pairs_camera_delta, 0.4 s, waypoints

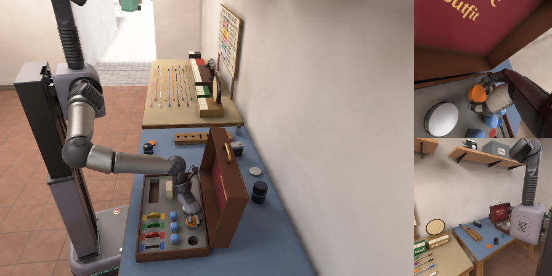R -51 283 903, -9 84 53, 60 47 -64, 37, tips 13 14 104, 20 64 106, 5 63 105, -8 34 56. Base. Camera 803, 4 -83 -56

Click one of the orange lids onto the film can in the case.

position x=+0 y=+0 z=+0 grip=-17 thumb thumb_x=+1 thumb_y=+18 thumb_z=-4 index index_x=+0 index_y=-8 index_z=-2 middle middle_x=+0 middle_y=-8 middle_z=-3 ring ring_x=+0 ring_y=+0 ring_z=-3 | base forward=+0 left=+0 turn_left=+0.0
